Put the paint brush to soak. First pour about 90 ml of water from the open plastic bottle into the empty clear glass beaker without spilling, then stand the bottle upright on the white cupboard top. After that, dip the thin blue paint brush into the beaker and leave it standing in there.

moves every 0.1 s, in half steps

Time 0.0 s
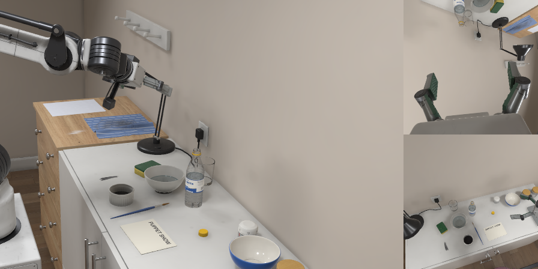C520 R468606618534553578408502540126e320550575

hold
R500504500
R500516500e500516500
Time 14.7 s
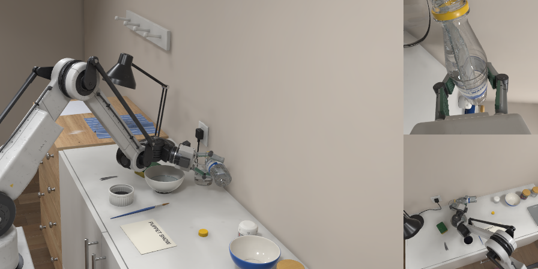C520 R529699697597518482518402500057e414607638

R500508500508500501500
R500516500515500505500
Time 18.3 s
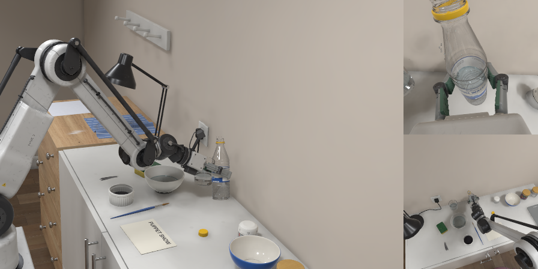C520 R533698681585546527542473414056e410589611

R525520383544496514500
R523524394540498513500
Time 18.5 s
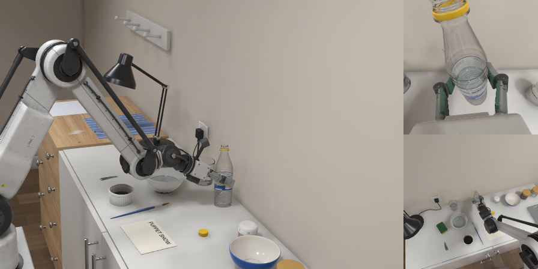C520 R535700672583545534544486411056e412588606

R519528414533498510500
R514530442523498506500
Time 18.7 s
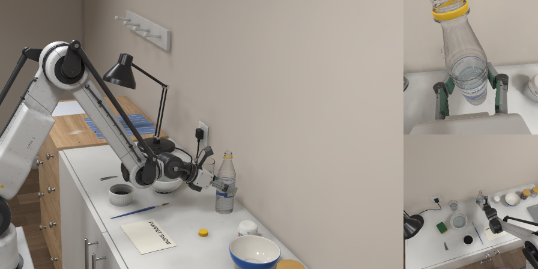C520 R536703665581544539545495411056e414588602

R508530465
R503524482506500501500
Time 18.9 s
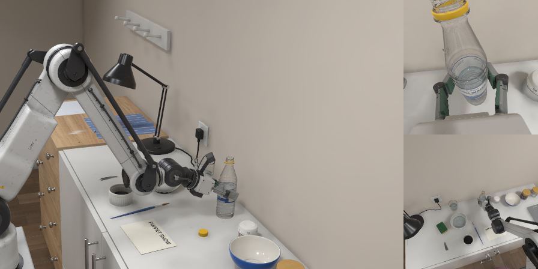C520 R537705662581543541546499411056e417589601

R499516492
R501510496
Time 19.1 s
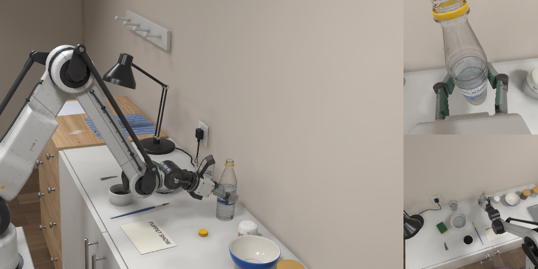C520 R537706661581543541545499411056e419590601

hold
hold
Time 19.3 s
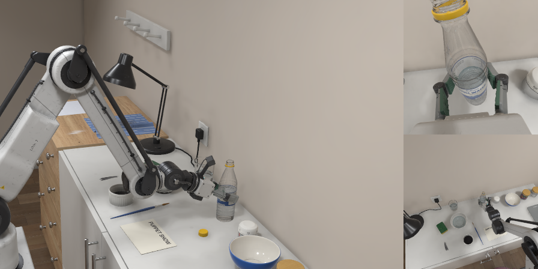C520 R537707661581543541545499411056e419590601

hold
R500500500500500502535
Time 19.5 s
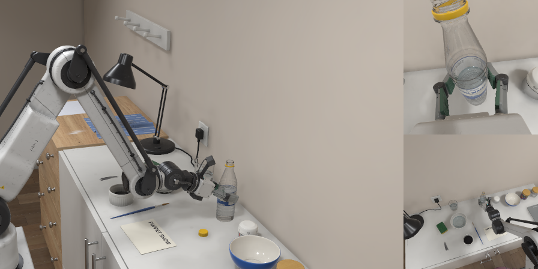C520 R537707661581543541545499411056e419590601

hold
hold
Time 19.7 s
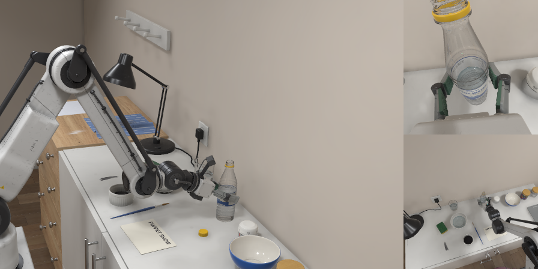C520 R537707661580543541545500411072e419590601

hold
hold
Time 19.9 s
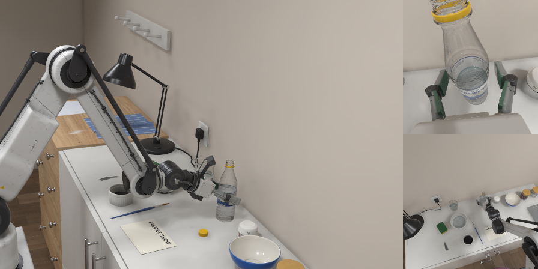C520 R537707661580543541545500411092e419590601

hold
R498500500
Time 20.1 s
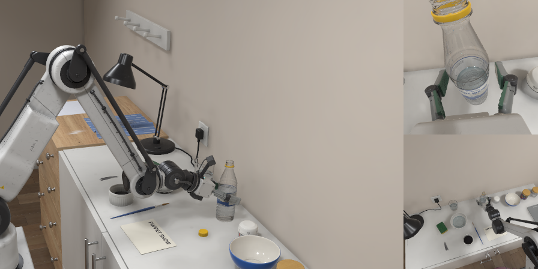C520 R537707661580543541545500411092e419590601

R491496496
R477488490
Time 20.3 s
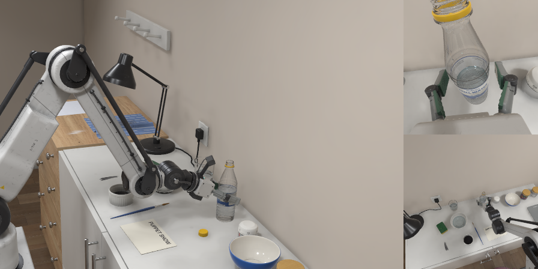C520 R536707661580543541545500411092e419590601

R457478480
R436470470500500500488
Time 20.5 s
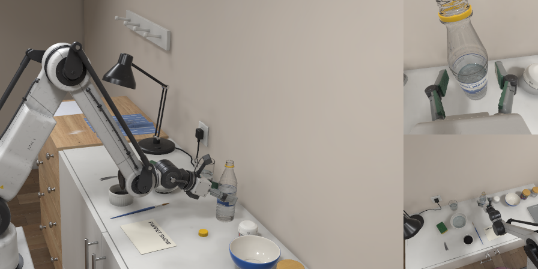C520 R533705659580543541545500411092e416588600

R413468466497500504500
R392472469494498511477
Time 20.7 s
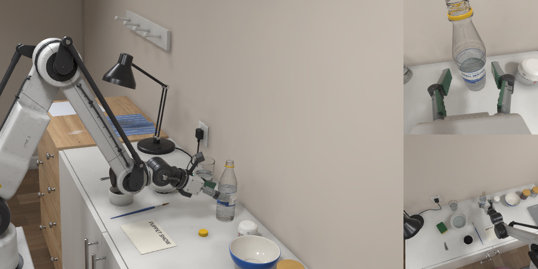C520 R526702657580545540545500411077e411585598

R374488479490498521500
R361504491485496528482
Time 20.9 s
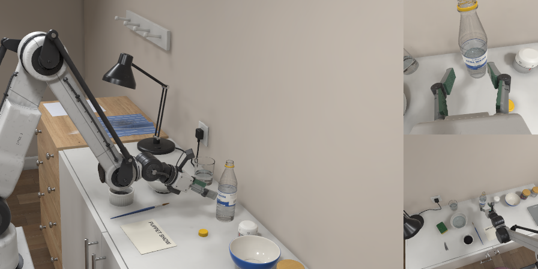C520 R515701655577550540546500411065e403581594

R353520504482494533500
R348530509479494539480
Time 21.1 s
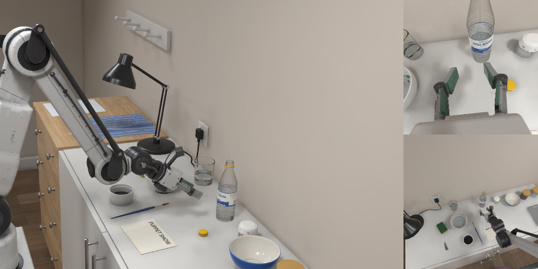C520 R503703655571559538548499412052e395578592

R343534513476494542500
R343536513476494542483
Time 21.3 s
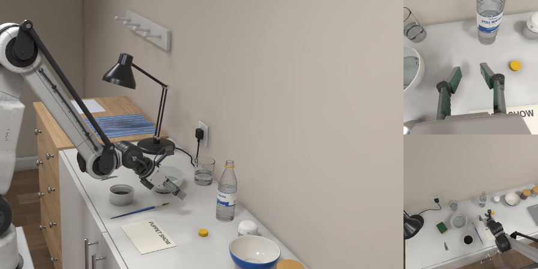C520 R491705656563569535549499413039e388575589

R345536515476494542500
R349538514476494542494
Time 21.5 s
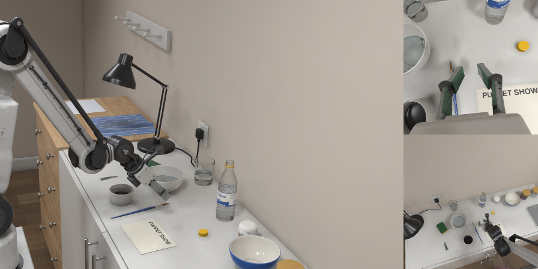C520 R478708657554578531550499413029e382574587

R365542517478494541500
R387546516482494535500
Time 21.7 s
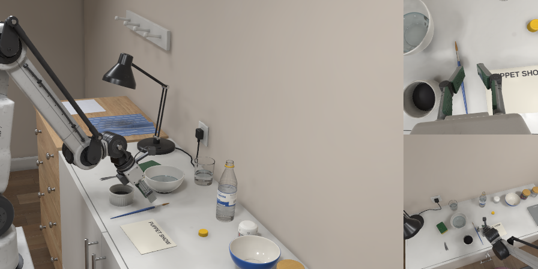C520 R467712658545585527551499414028e378573586

R424550517485496526500
R454550516491496519500
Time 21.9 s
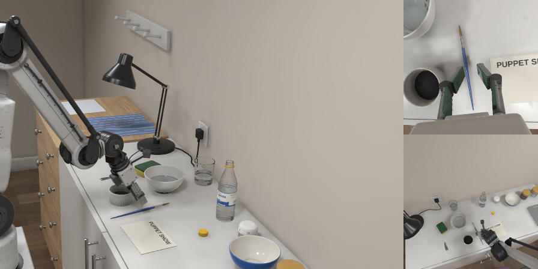C520 R461716660539589523552499415028e378573587

R481542513
R497532508
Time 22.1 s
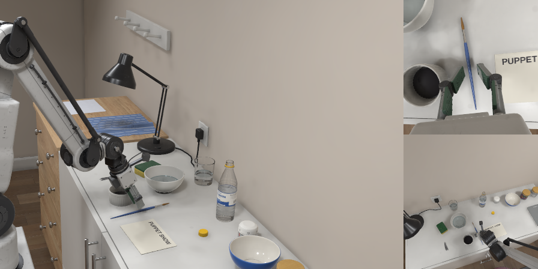C520 R460719661536590523553500415028e381574591

R503520505
hold
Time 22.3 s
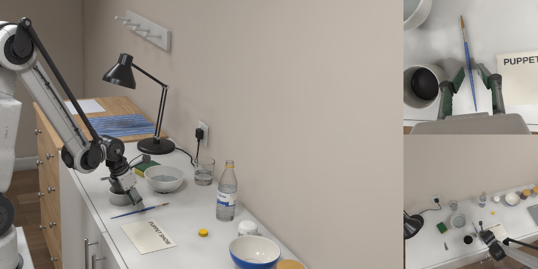C520 R460721661536591523553500415028e383575592

hold
hold
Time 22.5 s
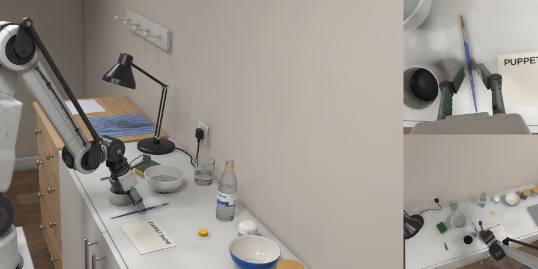C520 R460721661536591523553500415028e383575593

hold
R502500500
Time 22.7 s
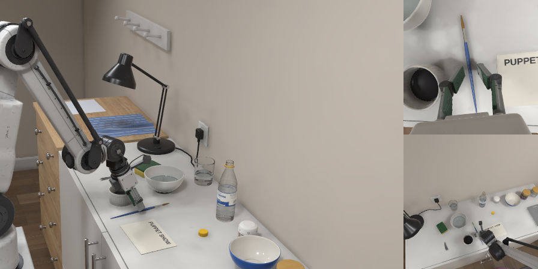C520 R460721661536591523553500415028e383575593

R504502503
R507504505
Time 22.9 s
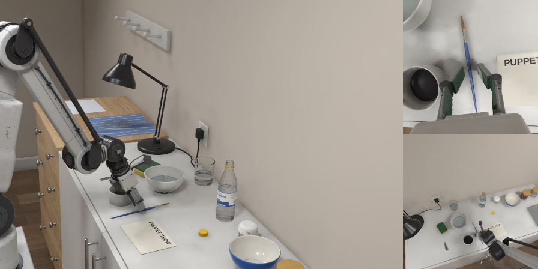C520 R460721661536591523553500415028e384575593

R509506506
R511508506
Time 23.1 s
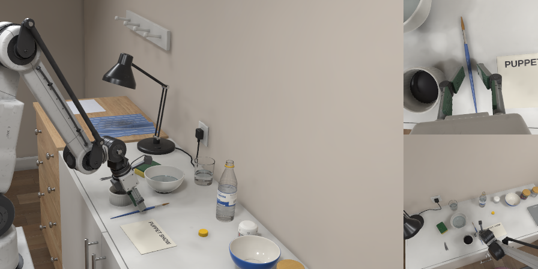C520 R461722662536591523553500415028e384575594

R511508506
R511508508
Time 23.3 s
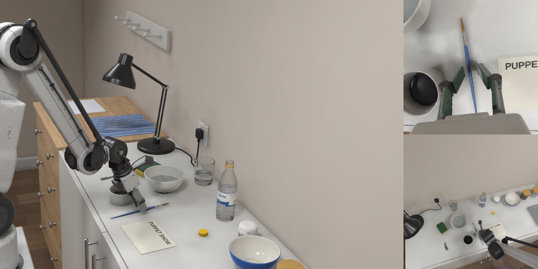C520 R462722662536591523553500415028e386576595

R509506508
R507506505
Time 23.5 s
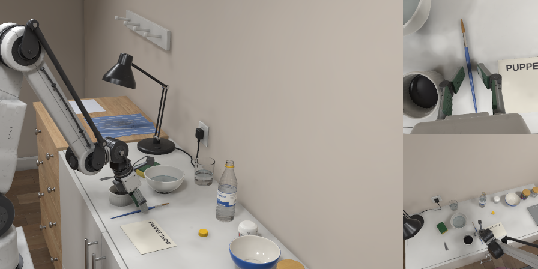C520 R463723663536591523553500415028e386576596

R507508505
R506510503
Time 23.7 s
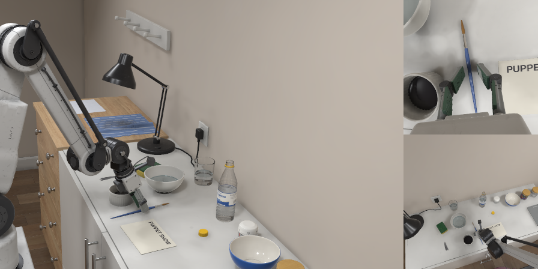C520 R463723663536591523553500415028e387577596

R504512503
R500514500
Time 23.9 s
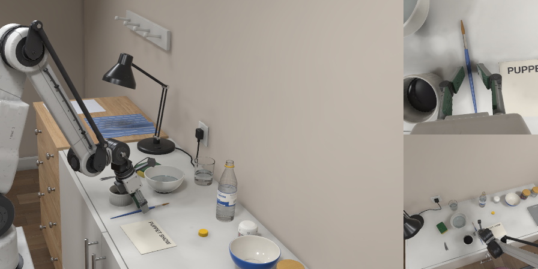C520 R464724664536591523553500415028e388577597

R500514500
R500514500
